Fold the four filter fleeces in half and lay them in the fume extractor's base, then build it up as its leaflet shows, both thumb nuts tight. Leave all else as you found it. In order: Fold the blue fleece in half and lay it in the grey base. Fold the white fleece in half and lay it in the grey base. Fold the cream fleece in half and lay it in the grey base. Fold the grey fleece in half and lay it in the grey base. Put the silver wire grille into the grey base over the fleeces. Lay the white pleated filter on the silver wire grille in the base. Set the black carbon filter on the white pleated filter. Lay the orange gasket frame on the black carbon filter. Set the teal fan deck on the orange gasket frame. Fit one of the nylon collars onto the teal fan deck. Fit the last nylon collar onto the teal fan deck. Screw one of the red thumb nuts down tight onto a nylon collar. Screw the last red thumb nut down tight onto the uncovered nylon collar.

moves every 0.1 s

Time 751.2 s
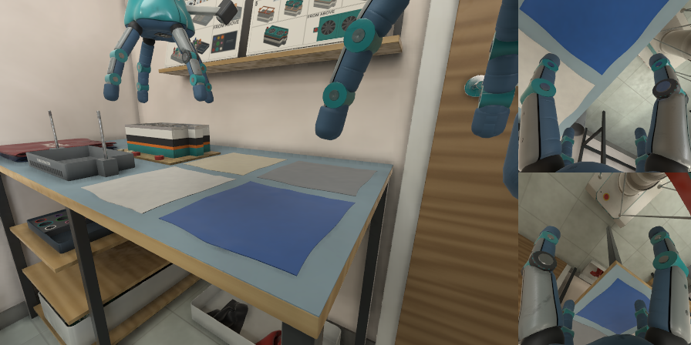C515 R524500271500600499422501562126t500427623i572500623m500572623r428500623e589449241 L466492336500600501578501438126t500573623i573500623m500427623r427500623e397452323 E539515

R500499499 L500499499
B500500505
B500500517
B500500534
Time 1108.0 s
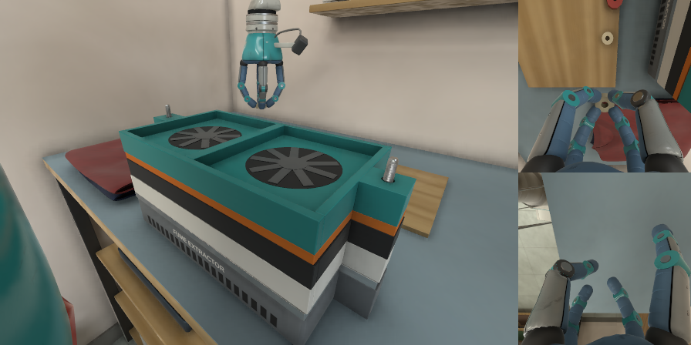C527 R579506260500600500599500510020t500480623i575500622m500514624r468500623e615467199 L502523379500600501507501400017t500515623i515500623m500484623r484500623e437464350 E547527

L476475480m499514493
L472480477499499500500m499514493
L471482475m498514493
L471485474m498514493
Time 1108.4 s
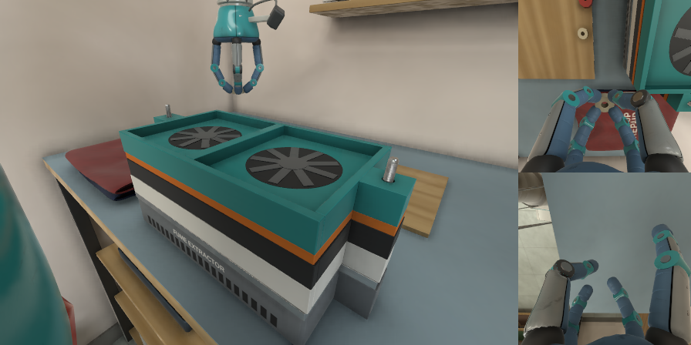C527 R579506260500600500599500510020t500480623i575500622m500514624r468500623e615467199 L490515369500600500508500400017t500515623i515500623m500484623r484500623e424458345 E547527

L471488475m498514493
L471492476m498514493
L471496476m498514493
L471498476m498514493
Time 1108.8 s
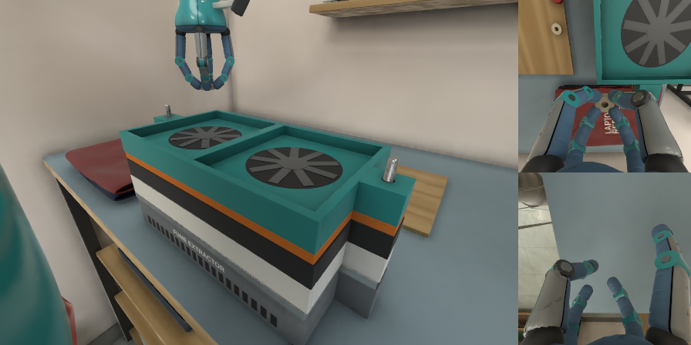C527 R579506260500600500599500510020t500480623i575500622m500514624r468500623e615467199 L477512359500600500507500400017t500515623i515500623m500484623r484500623e410453338 E547527

L471498477m498514493
L474500479500499500500m498514493
L478501482m498514493
L483502486m498514493
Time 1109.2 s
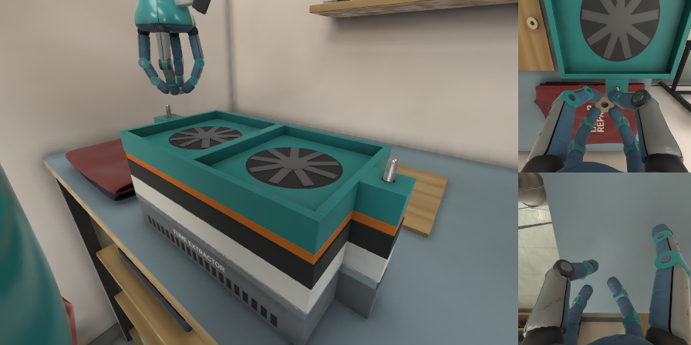C527 R579506260500600500599500510020t500480623i575500622m500514624r468500623e616467199 L467513351500600501508501400017t500515623i515500623m500484623r484500623e400449329 E547527

L488503490m498514493
L493503494m498514493
L496502496m498514493
L498501498m498514493
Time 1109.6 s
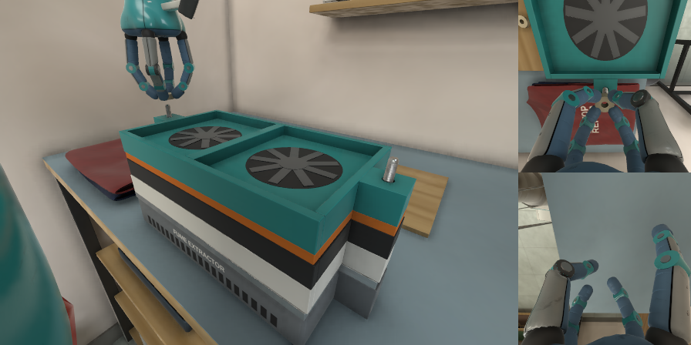C527 R579506260500600500599500510020t500480623i575500622m500514624r468500623e616467199 L464515348500600500508500400017t500515623i515500623m500484623r484500623e397448326 E547527

Lm498514493
Lm498514493
L499499499m498514493
Lm498514493
L499500499m498514493
L500502499m498514493
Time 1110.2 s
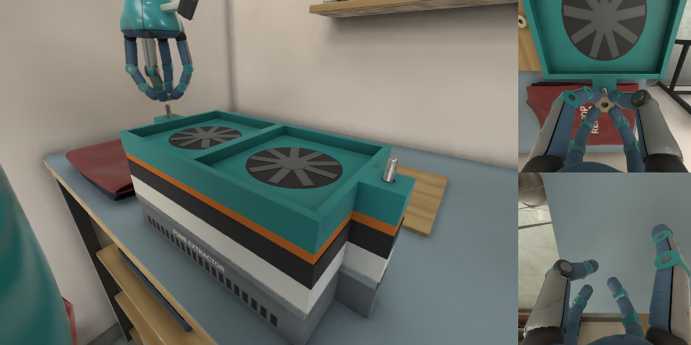C527 R579506260500600500599500510020t500480623i575500622m500514624r468500623e616467199 L464515348500600500508500400017t500515623i515500623m500484623r484500623e397448326 E547527

L500503499m498514493
L499502500m498514493
L499501500m498514493
L500501500i489500494m497514493
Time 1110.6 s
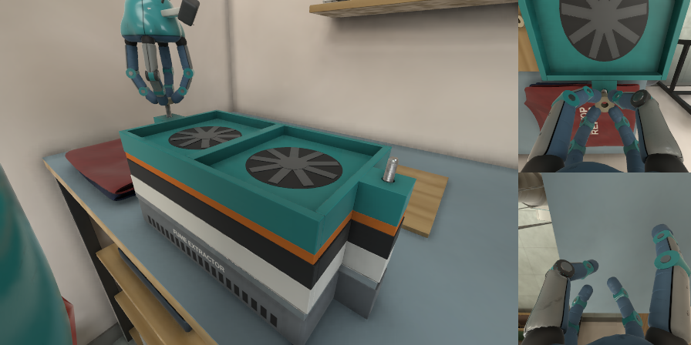C527 R579506260500600500599500510020t500480623i575500622m500514624r468500623e615467199 L464516348499600500508500400017t500515623i515500623m500484623r484500623e397448326 E547527

L500501499m497514493
L500501499m497514493
L499501499i489500495m497514493
L499501500m497514493
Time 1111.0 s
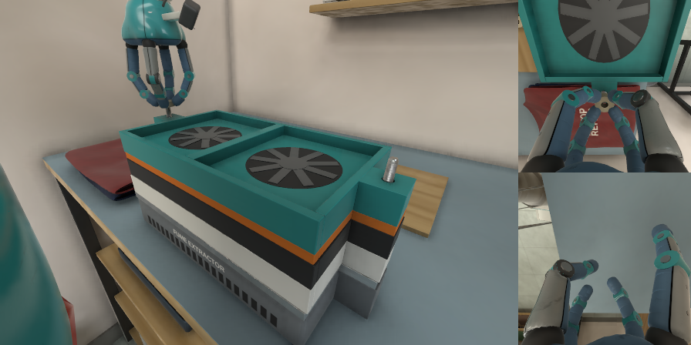C527 R579506260500600500599500510020t500480623i575500622m500514624r468500623e615467199 L464517348500600500508500400017t500515623i515500623m500484623r484500623e397448326 E547527

L499501500m497514493
L500502500m497514493r515500492
L500503499m497514493
L499503499m497514493
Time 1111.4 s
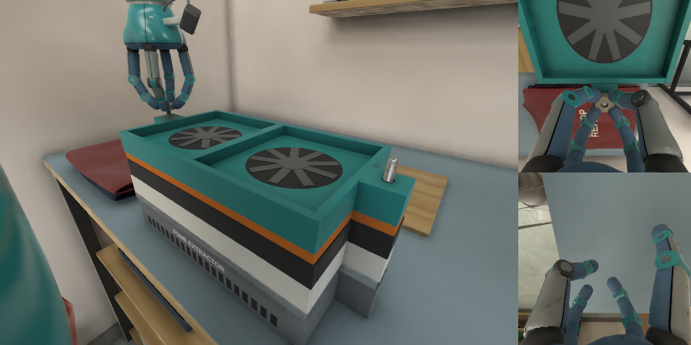C527 R579506260500600500599500510020t500480623i575500622m500514624r468500623e616467199 L464519348500600500508500400017t500515623i515500623m500484623r484500623e397448327 E547527

L499503499m497514493r514500493
L499504500m497514493
L500504500m497514493
L500502500m497514493
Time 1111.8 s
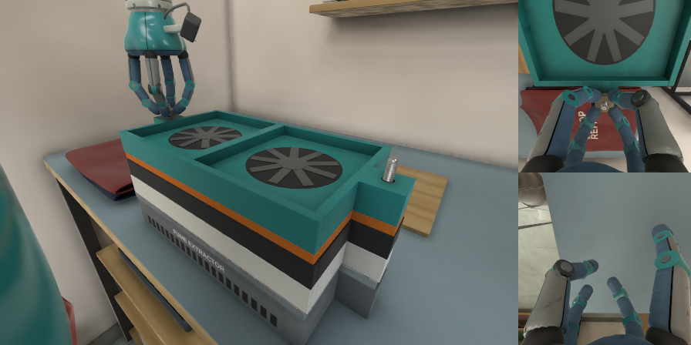C527 R579506260500600500599500510020t500480623i575500622m500514624r468500623e615467199 L464521348500600500508500400017t500515623i515500623m500484623r484500623e398449327 E547527

L499502499m497514493
L499502499m497514493
L499501499m497514493
L499499500m497514493
Lm497514493
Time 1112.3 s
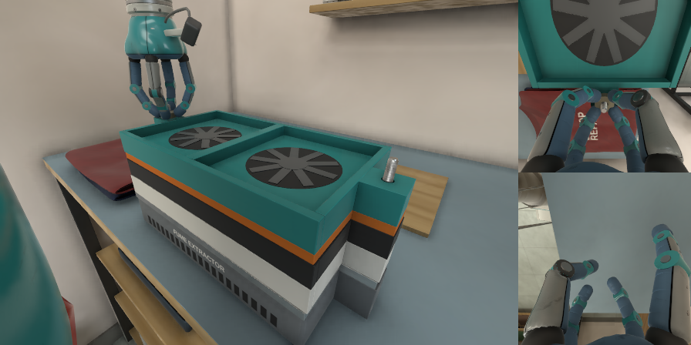C527 R579506260500600500599500510020t500480623i575500622m500514624r468500623e615467199 L464522348500600500508500400017t500515623i515500623m500484623r484500623e398449327 E547527

Lm497514493
Lm497514493
Lm497514493
Lm497514493
Lt500493496i491500496m498510495r511500495
Lt500497499i497500499m499504499r504500499
Lt500501500i501500500m500499500r499500500
Lt500502500i502500500m500498500r498500500
L500499499t500503500i503500500m500497500r497500500
Lt500504500i504500500m500496500r496500500
Lt500512500i512500500m500488500r489500500
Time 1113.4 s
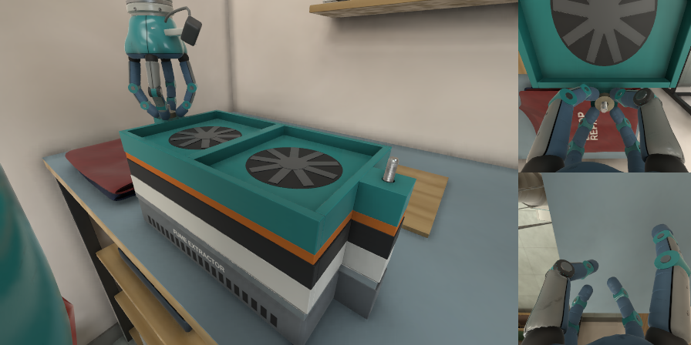C527 R579506260500600500599500510020t500480623i575500622m500514624r468500623e616467199 L464522348500600500508500400025t500519623i519500623m500481623r480500623e398449327 E547527

Lt500510500i510500500
Lm500492500r493500500
L499499500
Lr499500500
hold
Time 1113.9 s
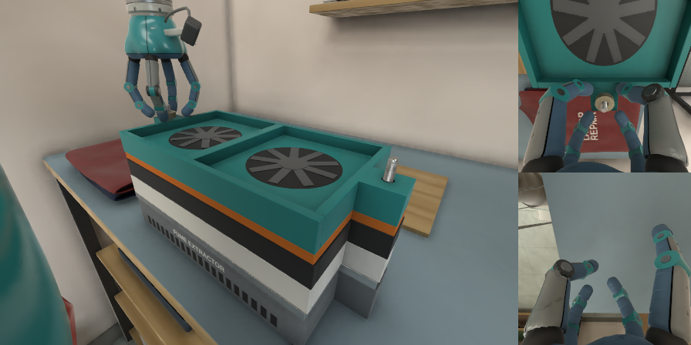C527 R579506260500600500599500510020t500480623i575500622m500514624r468500623e615467199 L464522348500600500508500400043t500528623i528500623m500471623r472500623e398449327 E547527

Li501500500
L500498500m500501500
hold
L500495499
L499492499
L499488499
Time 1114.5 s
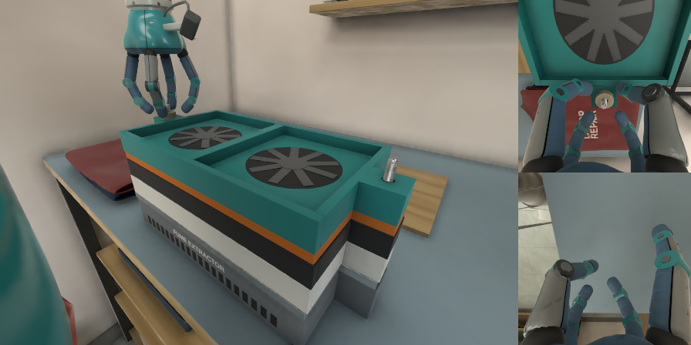C527 R579506260500600500599500510020t500480623i575500622m500514624r468500623e615467199 L464520348499600500508500400042t500528623i529500623m500472623r472500623e397448327 E547527

L500486500
L500490500
hold
hold
hold
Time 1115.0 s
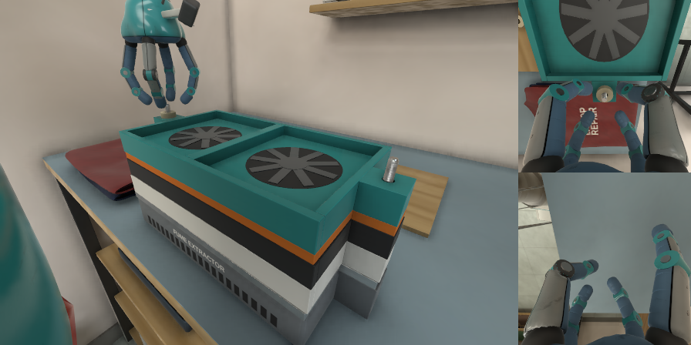C527 R579506260500600500599500510020t500480623i575500622m500514624r468500623e616467199 L464517348500600500508500400042t500528623i529500623m500472623r472500623e397448326 E547527

L505494501
L511490504
L521491508
L529495511
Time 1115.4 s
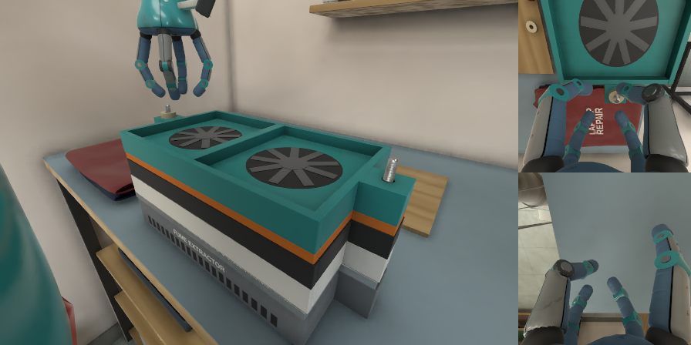C527 R579506260500600500599500510020t500480623i575500622m500514624r468500623e616467199 L471514351500600500508500400042t500528623i529500623m500472623r472500623e401450330 E547527

L534497513500501500500
L536498514
L536499513
L536501513
